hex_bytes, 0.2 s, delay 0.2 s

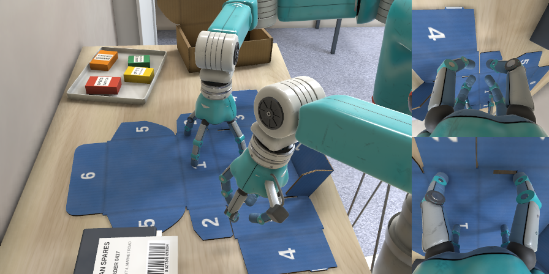R 21 560 704, 0 100 0, 81 0 -58, 126, tips 0 -71 123, 72 0 123, 0 72 123, -71 0 123. L 61 503 467, -22 97 10, -60 -5 -79, 30, tips 0 22 122, 21 0 121, 0 -21 121, -20 0 121. Base. Camera 573, 0 61 79, 100 0 0

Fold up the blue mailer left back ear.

80080080080080080017480080080080080080080080080080080080080585491C7F279F800B978007EA801800800800800800800800800800800800800
